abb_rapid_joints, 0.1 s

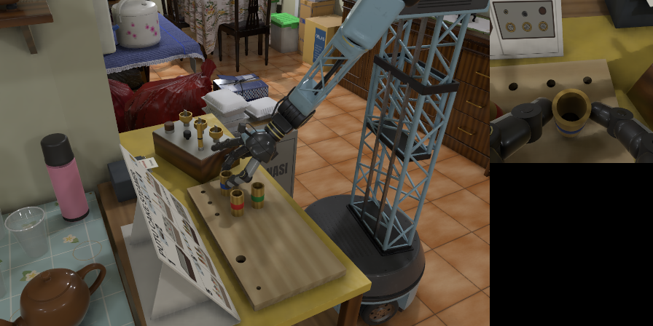R joints -64 88 -28 112 21 -45 138, 636 248 883, 74 4 -67, 5 -100 -1, 33, tips 0 -30 176, 30 123 158, 0 27 178, -30 124 157. Torso joints 848. Camera 828 1239 1595, -20 -81 -55, -97 24 -1
MoveAbsJ [-63.7,88.4,-27.9,112.4,21.1,-45.4,138.2], vmax, fine, tool0;
g_MoveTo 33.0;
Set_thumb [0.0,-29.5,175.9];
Set_index [30.3,123.4,157.9];
Set_middle [0.0,26.8,177.8];
Set_ring [-30.3,124.2,157.4];
Set_torso [847.6];

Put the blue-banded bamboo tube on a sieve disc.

g_MoveTo 17.2;
Set_thumb [0.0,-21.5,173.3];
Set_index [30.3,115.4,163.9];
Set_middle [0.0,14.4,174.4];
Set_ring [-30.3,117.9,162.7];
